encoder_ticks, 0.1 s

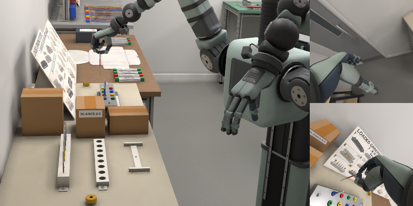R joints 156 8 -76 114 -39 -3 -6, 345 -584 242, 9 -9 -99, 75 -65 13, 0, tips 15 31 90, 16 44 92, 5 36 59, -8 35 52. L joints 166 55 44 99 80 -13 -43, 470 381 330, 0 0 -100, -97 -23 0, 81, tips 13 10 103, 18 -89 104, 3 -89 105, -11 -90 102. Torso joints 728. Base. Camera 1155 1148 718, -49 -80 -33, -86 51 4
3818,2144,1186,3341,1609,2012,1978,0,15,31,90,16,44,92,5,36,59,-8,35,52,3933,2672,2549,3171,2955,1897,1557,81,13,10,103,18,-89,104,3,-89,105,-11,-90,102,728,0,0,2048

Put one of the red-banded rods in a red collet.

3825,2204,1134,3293,1604,2004,1976,0,15,33,90,16,42,91,5,36,60,-8,34,53,3934,2670,2549,3168,2956,1895,1556,81,13,10,103,18,-89,104,3,-89,105,-11,-90,102,727,0,0,2048
